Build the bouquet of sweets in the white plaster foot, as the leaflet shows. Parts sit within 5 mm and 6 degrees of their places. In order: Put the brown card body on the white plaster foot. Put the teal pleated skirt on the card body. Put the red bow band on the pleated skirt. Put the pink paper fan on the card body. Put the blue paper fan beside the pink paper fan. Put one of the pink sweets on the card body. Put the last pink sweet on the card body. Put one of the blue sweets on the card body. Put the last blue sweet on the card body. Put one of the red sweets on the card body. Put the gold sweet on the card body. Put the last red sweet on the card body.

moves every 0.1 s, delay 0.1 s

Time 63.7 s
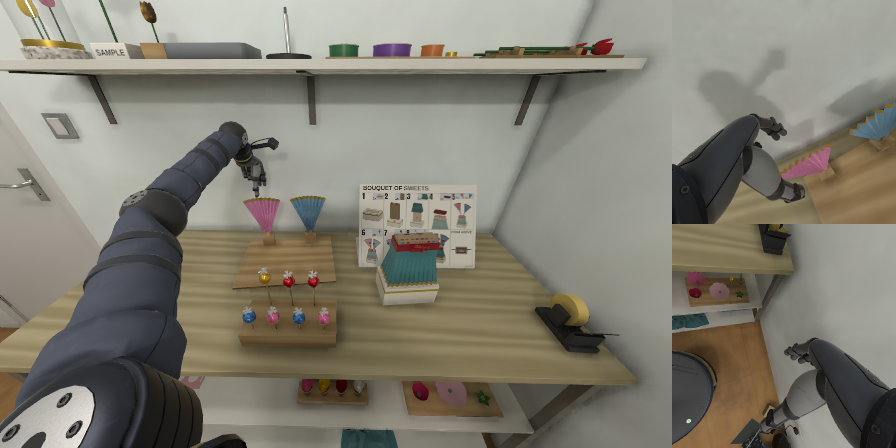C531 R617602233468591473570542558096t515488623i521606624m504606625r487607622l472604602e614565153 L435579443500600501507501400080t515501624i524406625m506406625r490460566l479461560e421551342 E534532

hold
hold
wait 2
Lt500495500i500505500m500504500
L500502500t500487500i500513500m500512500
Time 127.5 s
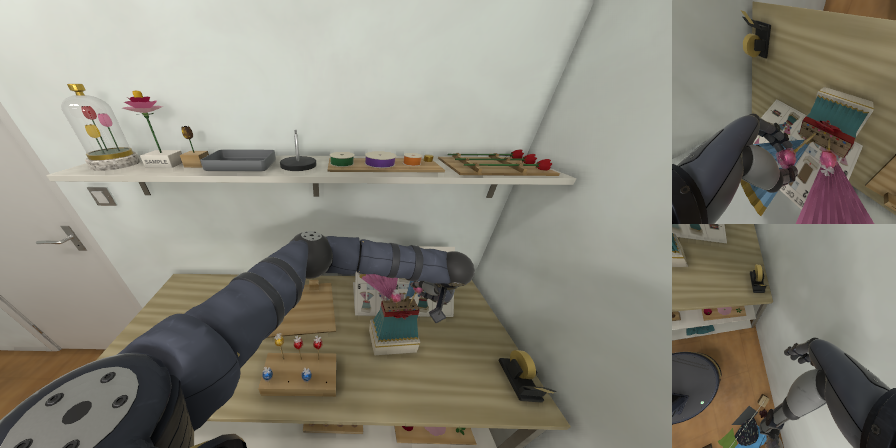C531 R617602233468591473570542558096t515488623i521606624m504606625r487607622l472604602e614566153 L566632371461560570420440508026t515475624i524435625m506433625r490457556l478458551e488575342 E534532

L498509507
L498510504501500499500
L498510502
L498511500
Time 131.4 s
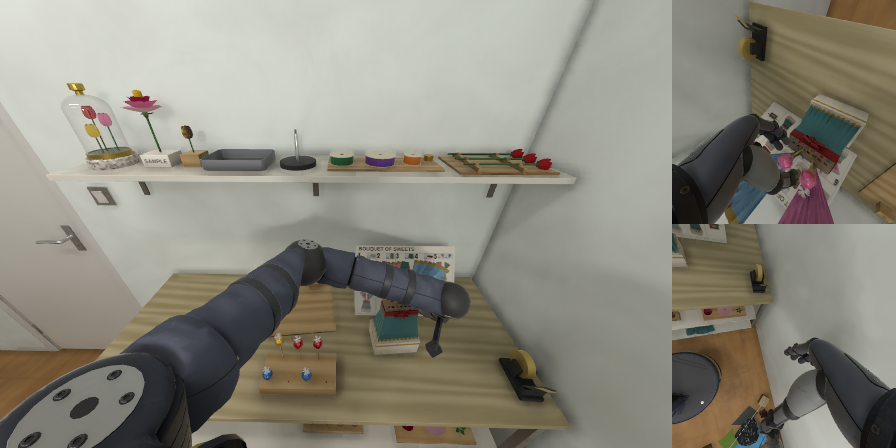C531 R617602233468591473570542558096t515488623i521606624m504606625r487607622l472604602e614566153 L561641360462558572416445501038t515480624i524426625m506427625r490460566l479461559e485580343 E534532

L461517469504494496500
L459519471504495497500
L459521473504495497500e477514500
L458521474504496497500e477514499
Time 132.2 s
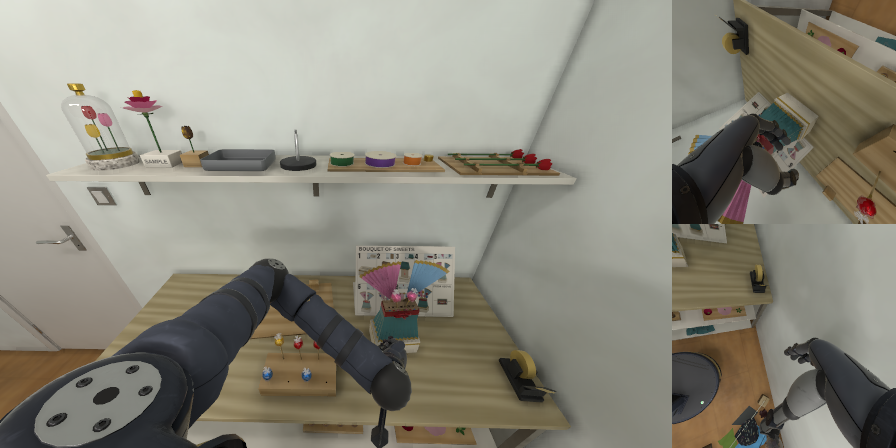C531 R617602233468591473570542558096t515488623i521606624m504606625r487607622l472604602e614566153 L525657337459555573412456483038t515480624i524426625m506427625r490460566l479461559e464593343 E534532

L458521476503497498500
L459521475503497498500
L462519477502497498500e483515491
L466517479502498499500
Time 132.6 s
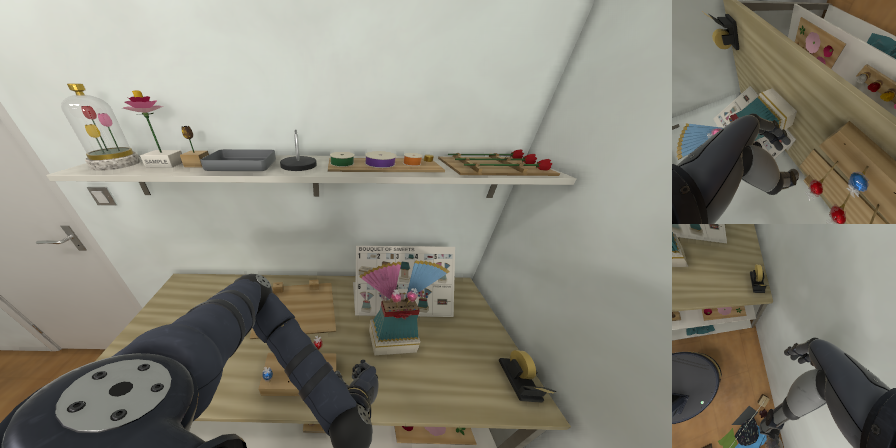C531 R617602233468591473570542558096t515488623i521606624m504606625r487607622l472604602e614566153 L507666326458553573411461477038t515480624i524426625m506427625r490460566l479461559e454601340 E534532

L471515483502498499500
L476512485
L481509488501499500500
L487507491
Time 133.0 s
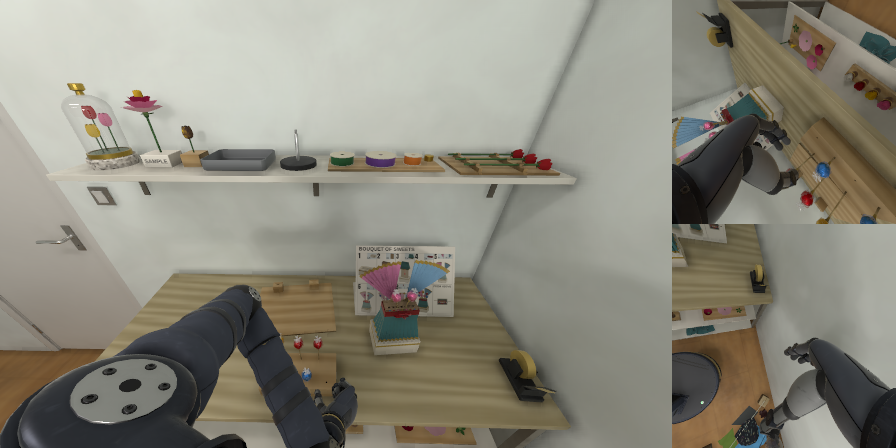C531 R617602233468591473570542558096t515488623i521606624m504606625r487607622l472604602e614566153 L495672320457553573411463475038t515480624i524426625m506427625r490460566l479461559e448606336 E534532

L492505494500499500500
L495502497
hold
L500500500
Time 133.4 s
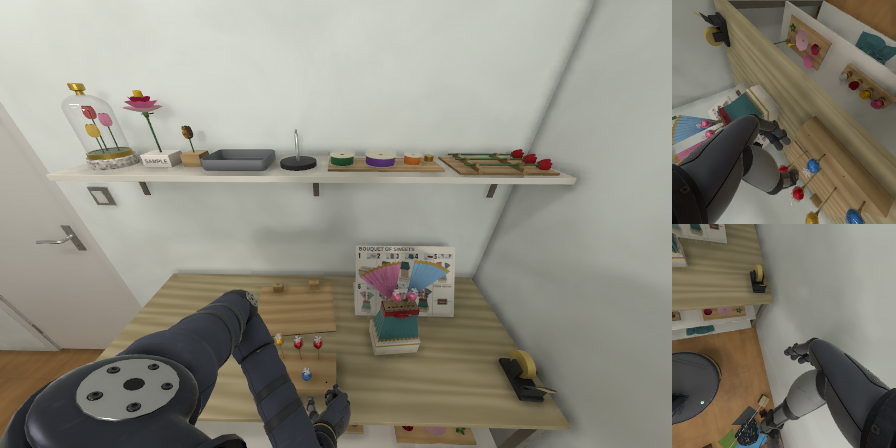C531 R617602233468591473570542558096t515488623i521606624m504606625r487607622l472604602e614566153 L492674317456552573411463474038t515480624i524426625m506427625r490460566l479461559e446607335 E534532

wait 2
L500500500
hold
Lt500503500i500497500m500497500
L499501501
L498503503m500497500
L496505507500500499500
L493509511
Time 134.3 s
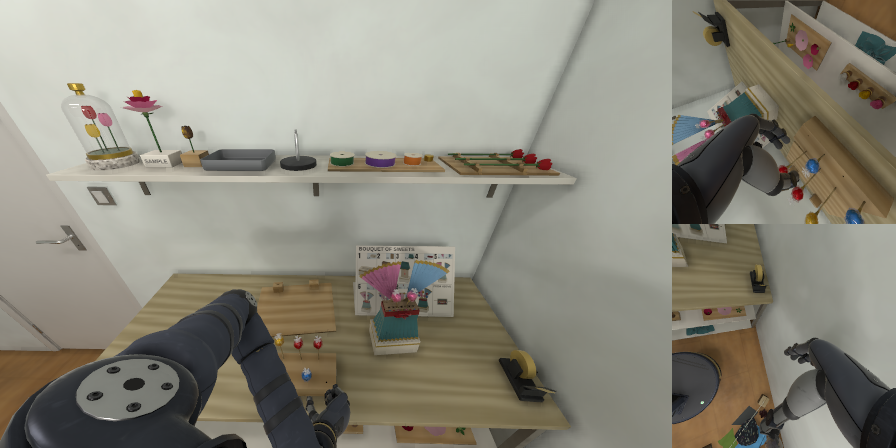C531 R617602233468591473570542558096t515488623i521606624m504606625r487607622l472604602e614566153 L491674318456552573411463474043t515482624i524424625m506424625r490460566l479461559e445607335 E534532

L490512516e484495499
L489514519e480495498
L487515521
L487516521
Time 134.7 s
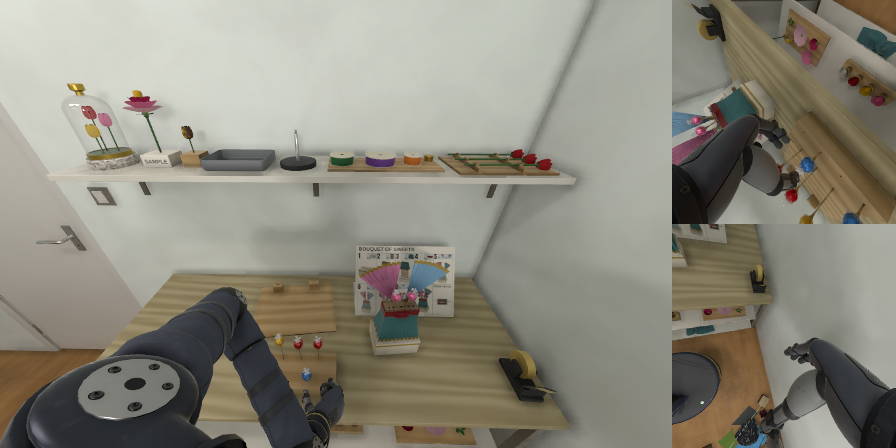C531 R617602233468591473570542558096t515488623i521606624m504606625r487607622l472604602e614566153 L488679324457553573411463474044t515482624i524424625m506424625r490460566l479461559e439605335 E534532

L488515520
L488513518
L489511516
L492509513
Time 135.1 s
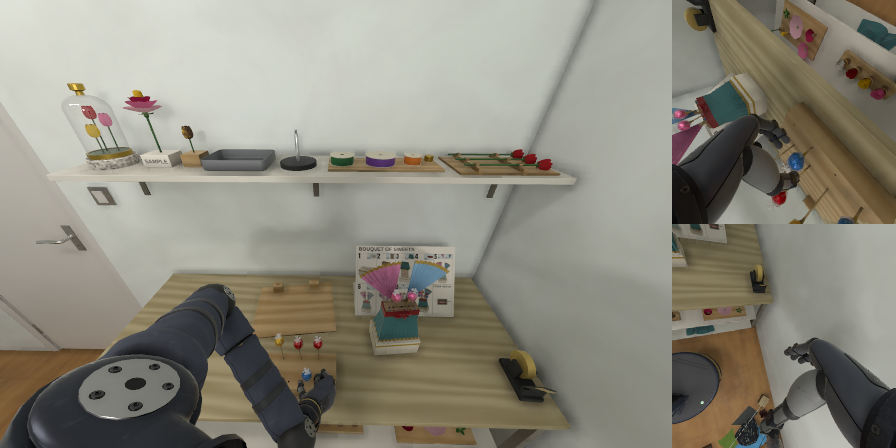C531 R617602233468591473570542558096t515488623i521606624m504606625r487607622l472604602e614566153 L483686333457553573411463474044t515482624i524424625m506424625r490460566l479461559e433603335 E534532

L495507509
L497504505
L498502502
L499501501
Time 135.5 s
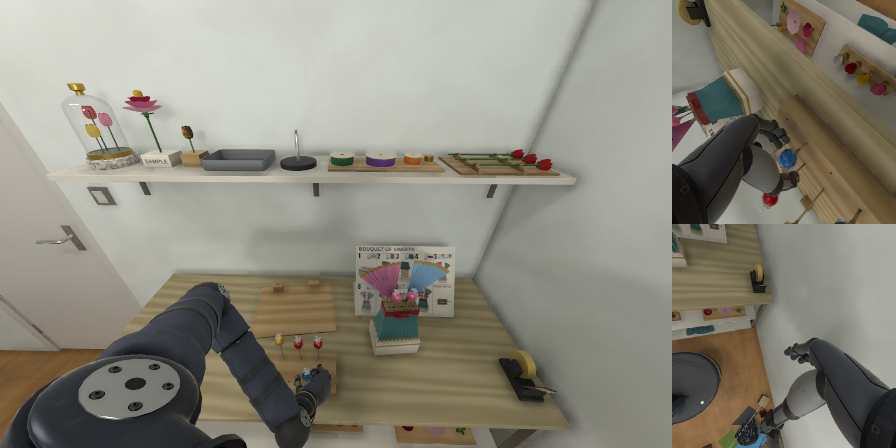C531 R617602233468591473570542558096t515488623i521606624m504606625r487607622l472604602e614566153 L480689337457553573411463474044t515482624i524424625m506424625r490460566l479461559e432601335 E534532

hold
hold
Lt500496500i500503500m500504500
Lt500494500i500505500m500505500
Lm500505500
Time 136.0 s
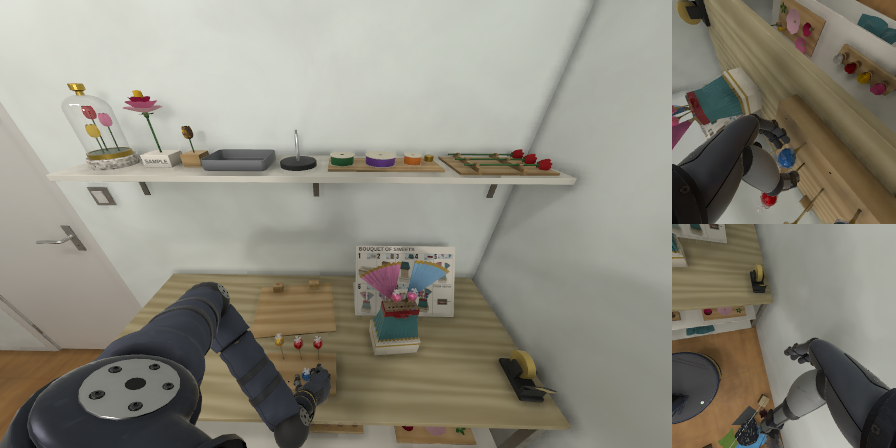C531 R617602233468591473570542558096t515488623i521606624m504606625r487607622l472604602e614566153 L480689338457553573411463474043t515482624i524424625m506424625r490460566l479461559e431601335 E534532

Lt500495500i500505500m500505500
Lt500496500i500505500m500505500
Lt500496500i500505500m500505500
Lt500501500i500505500m500501500
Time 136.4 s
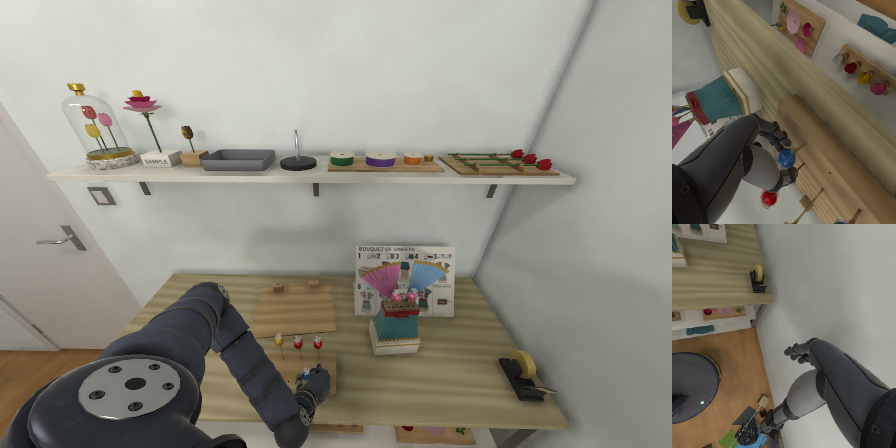C531 R617602233468591473570542558096t515488623i521606624m504606625r487607622l472604602e614566153 L480689338457553573411463474030t515476625i524431625m506431626r490460566l479461559e431601335 E534532

Li500505500
Li500503500
Lt500489498i499502499m500505498
Lt501481495i499504498m500508497r500500497l500500498
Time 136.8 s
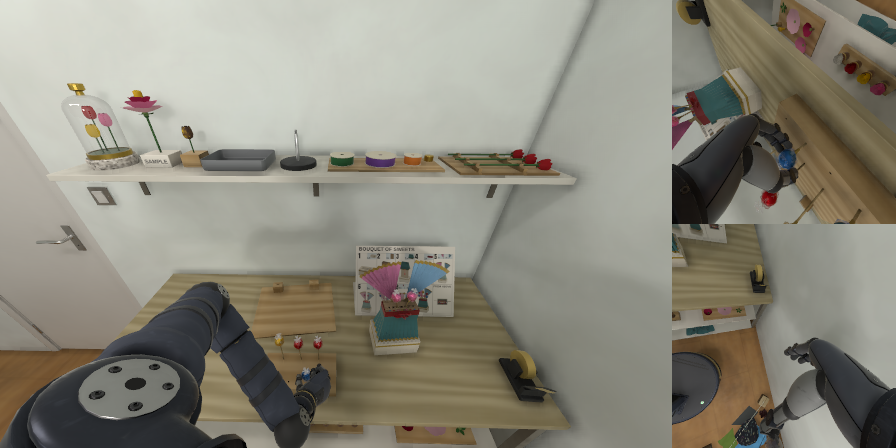C531 R617602233468591473570542558096t515488623i521606624m504606625r487607622l472604602e614566153 L480689338457553573411463474029t515478625i524435626m506432626r490460566l479461559e431601335 E534532

Lt501484496
Lt501484496i499507498m500509497r500500497l501500497
L500499500r500500497
L500497500r500500497l501499498
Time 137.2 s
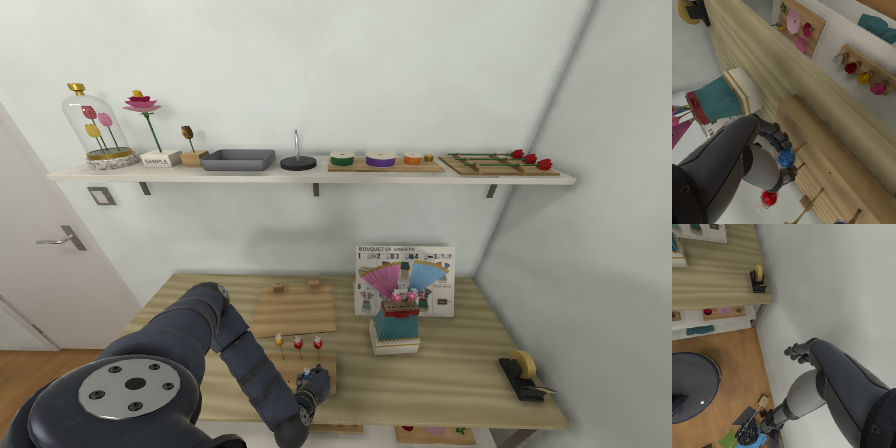C531 R617602233468591473570542558096t515488623i521606624m504606625r487607622l472604602e614566153 L480689338457553573411463474025t515474624i524434625m506432625r490460563l479461557e431601335 E534532

L500492500t501484496r500500497l500500498e500495503
L500486500r500500497l500500498e498492504
L500479500t501483496i499508498m500510497l500500498e494489504
L500473500t501483495r500499497l500499498e491486504
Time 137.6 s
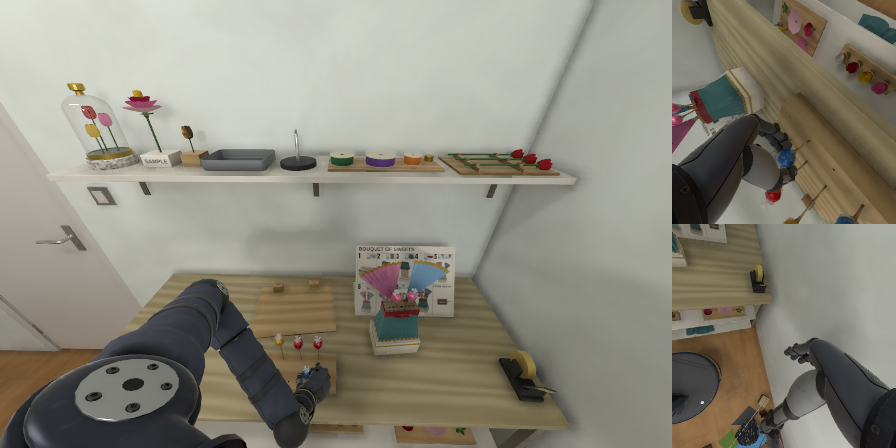C531 R617602233468591473570542558096t515488623i521606624m504606625r487607622l472604602e614566153 L480686338457553573411464474025t515474624i524435625m506432625r490460560l479460554e431599336 E534532

L505470501500500502500l500499498e495486505
L511469503499500504500t501482495m499511496e501487507
L521470505497500506500r499499499l500499499e513489510
L530471507496499508500
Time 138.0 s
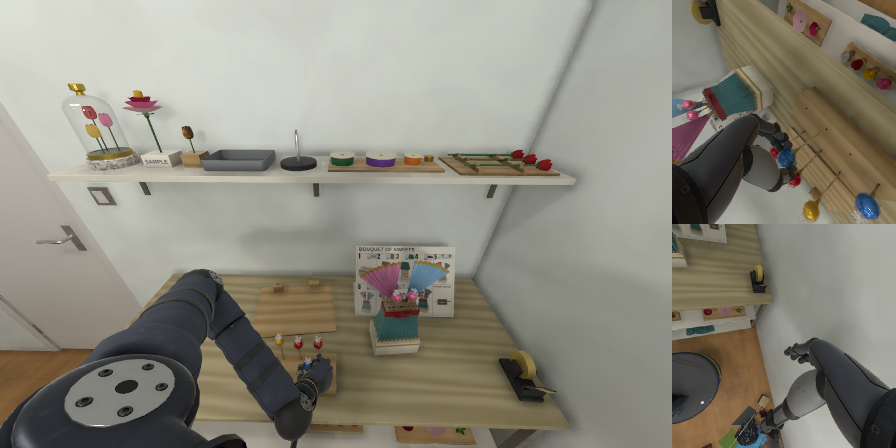C531 R617602233468591473570542558096t515488623i521606624m504606625r487607622l472604602e614566153 L483673338456552573412461474025t515473624i524435625m506432626r491459557l479459552e429594338 E534532

L539472508496499509500t501481495i498509498r499498499
L544473509496500509500
L546474509496500508500
L547475508496500507500e545493509
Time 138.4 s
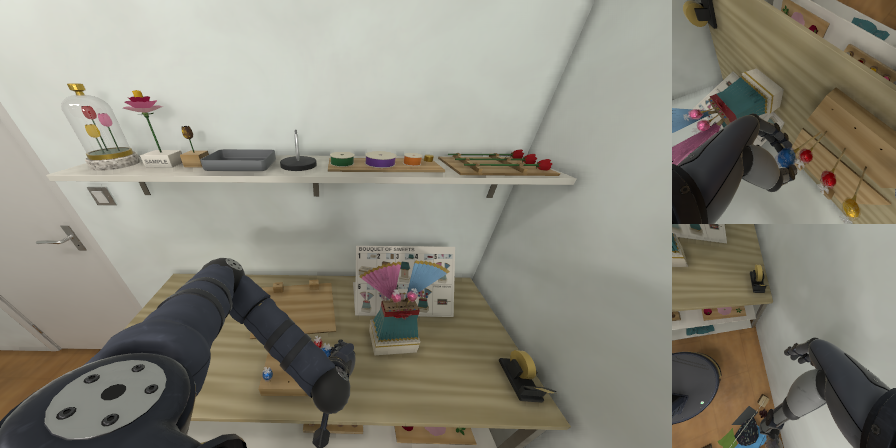C531 R617602233468591473570542558096t515488623i521606624m504606625r487607622l472604602e614566153 L497661341449550570417449476025t515473624i524435625m506432626r490457556l478459551e442591343 E534532

L548476508497501506500t501480494i499510497m500512495e546491507
L548477508498501505500e544491504
L548478509498501505500e542491501
L548479510498502505500e542490499
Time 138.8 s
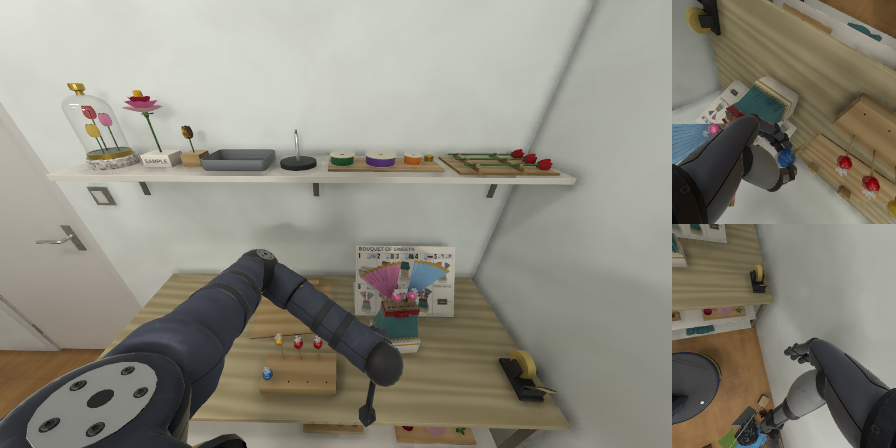C531 R617602233468591473570542558096t515488623i521606624m504606625r487607622l472604602e614566153 L518651344445548568423440480024t515473624i524435625m506432625r490457556l478459551e461587345 E534532

L548480510498502504500
L548481510498502503500
L548482511498503504500
L548483513499504504500
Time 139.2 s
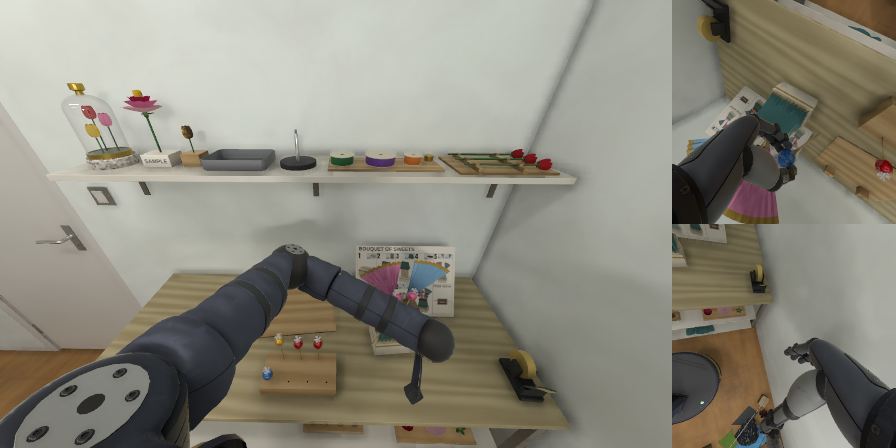C531 R617602233468591473570542558096t515488623i521606624m504606625r487607622l472604602e614566153 L539642348443546568427434483024t515473624i524435625m506432625r490457556l478459551e479583344 E534532

L548484514499505503500
L548486516499505503500
L546488519500506504500
L544491522500508505500
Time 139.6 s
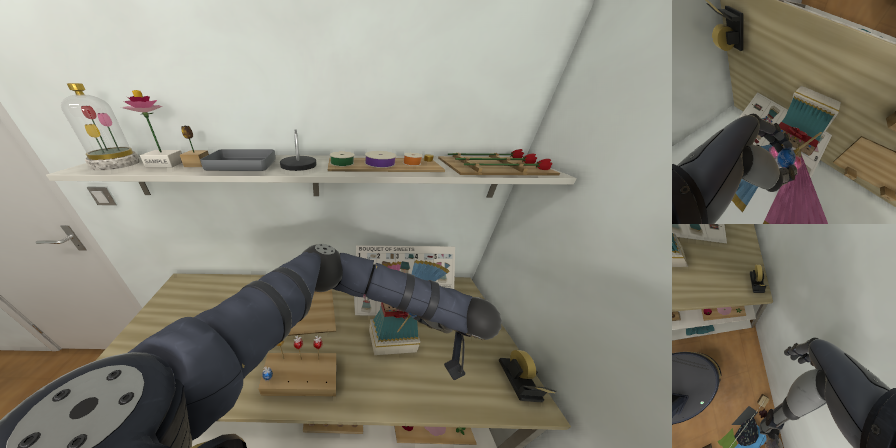C531 R617602233468591473570542558096t515488623i521606624m504606625r487607622l472604602e614566153 L560635354444544570430429489024t515473624i524435625m506432625r490457556l478459551e496579338 E534532

L540496526501509505500
L534500528501510504500
L524503526501509503500
L514505521501507503500
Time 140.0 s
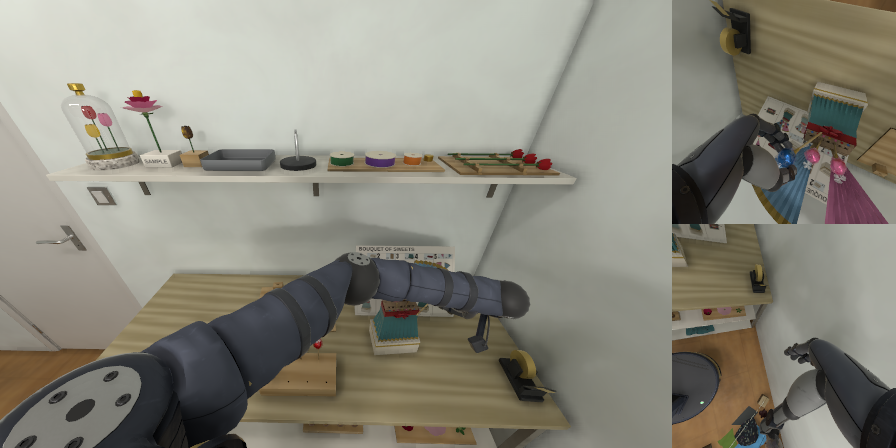C531 R617602233468591473570542558096t515488623i521606624m504606625r487607622l472604602e614566153 L577633364449540577435424496024t515473624i524435625m506432625r490457556l478459551e511577327 E534532

L506505514501505502500
L502503507501503501500
hold
L500501501
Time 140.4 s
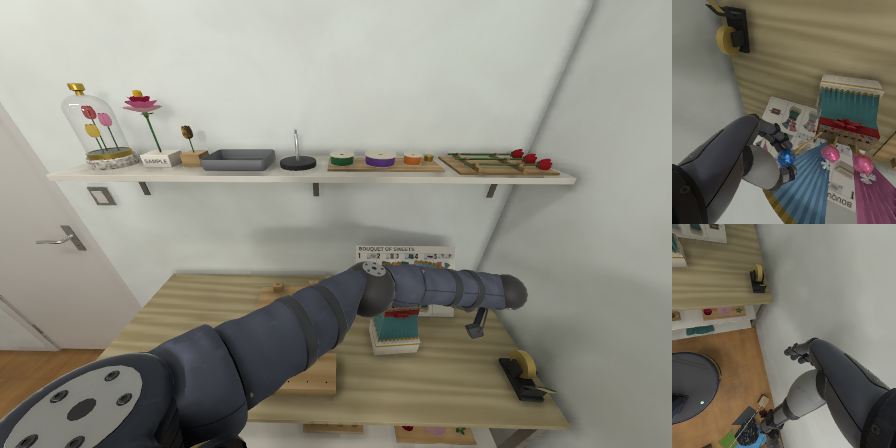C531 R617602233468591473570542558096t515488623i521606624m504606625r487607622l472604602e614566153 L582634370454537580438422500024t515473624i524435625m506432625r490457556l478459551e515578323 E534532

hold
hold
hold
L499500501
hold
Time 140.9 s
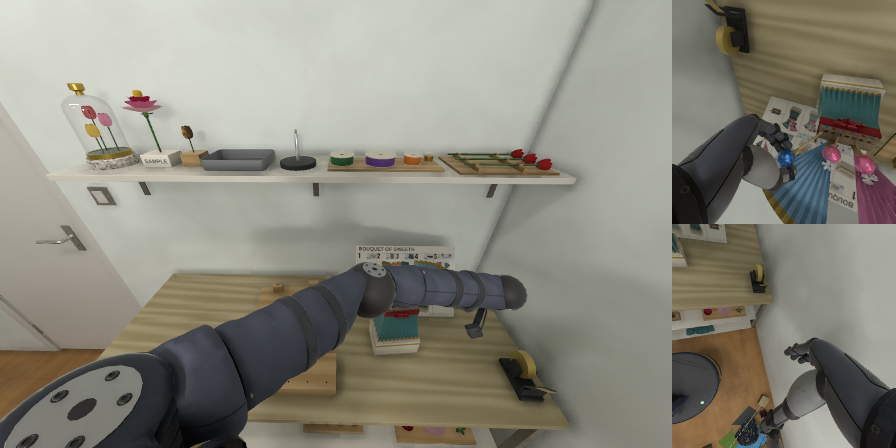C531 R617602233468591473570542558096t515488623i521606624m504606625r487607622l472604602e614566153 L582635370454537581438422500024t515473624i524435625m506432625r490457556l478459551e515578322 E534532

L498502504500500499500
L497504507500500498500
L495506509500500497500
L495507509500499497500
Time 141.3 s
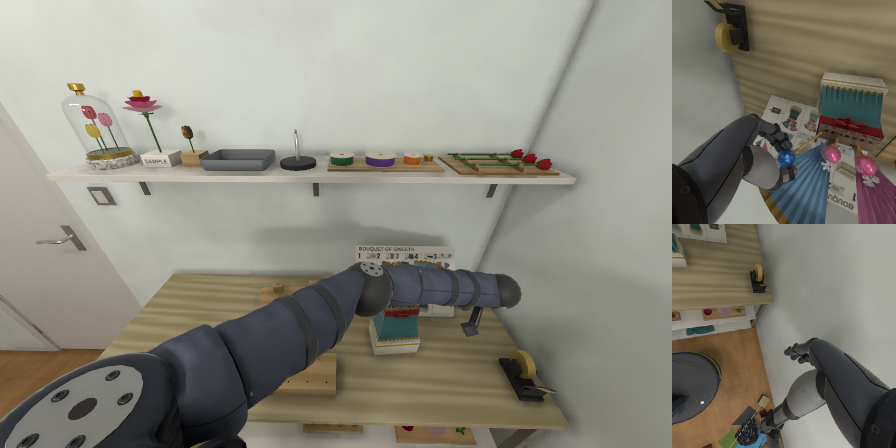C531 R617602233468591473570542558096t515488623i521606624m504606625r487607622l472604602e614566153 L581636373455538581436423500024t515473624i524435625m506432625r490457556l478459551e514579323 E534532

L494508508
L494508505500500499500
L494510501
L494511499
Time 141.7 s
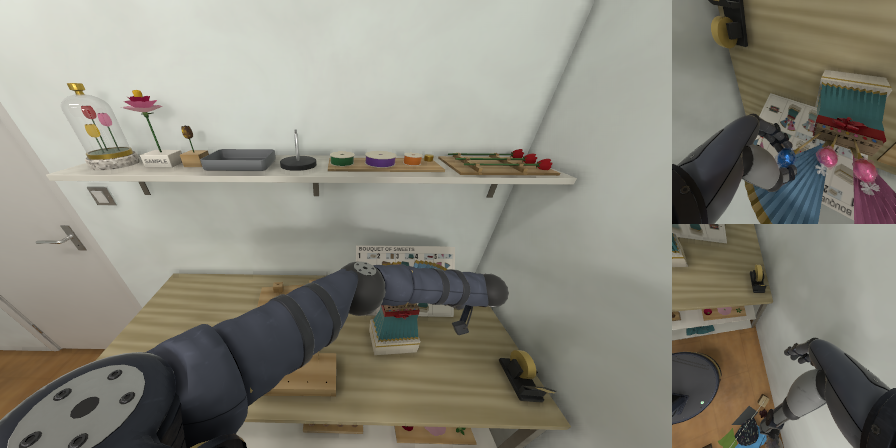C531 R617602233468591473570542558096t515488623i521606624m504606625r487607622l472604602e614566153 L579639375455539580434425500024t515473624i524435625m506432625r490457556l478459551e512580325 E534532

L493512500
L493512500
L493512500
L493511500
